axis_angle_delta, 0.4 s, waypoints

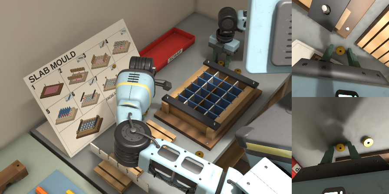R 601 -264 13, -1 1 -100, -99 -16 1, 44. L 608 148 12, 0 -1 -100, -50 87 -1, 44. Base. Camera -92 717 971, 55 -46 -70, -66 -75 -2

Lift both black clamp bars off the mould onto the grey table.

right position: -1.8 1.3 10.7; rotation: 0.01 0.00 1.00 15.0
left position: -1.4 -0.6 10.1; rotation: 0.12 0.16 -0.98 2.0
base: 0.0 0.0 0.0
